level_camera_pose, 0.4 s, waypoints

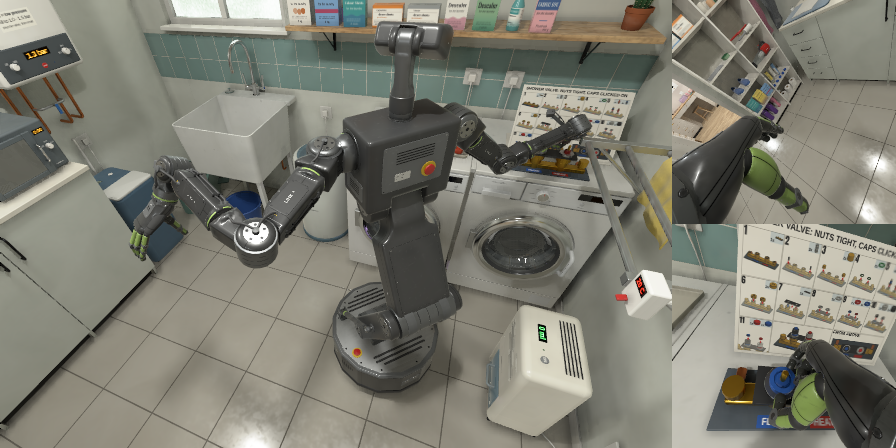R 839 762 1224, -33 92 23, 64 4 77, 22, tips 17 21 106, 17 73 107, 6 44 68, -10 42 60, -22 41 54. L -510 616 613, 1 100 1, 80 -1 60, 96, tips 15 12 123, 21 -106 124, 4 -106 125, -13 -107 122, -28 -104 102. Base. Camera 1700, -4 68 73, 100 5 0
R710690556467592523564504577022t500500500i500500500m500500500r500500500l500500500 L372654403501600501580499560096t500500500i500500500m500500500r500500500l500500500 B500500500

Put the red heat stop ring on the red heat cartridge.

R707681558468592522563503578029t498495501i500504500m500500505r500498503l500500502
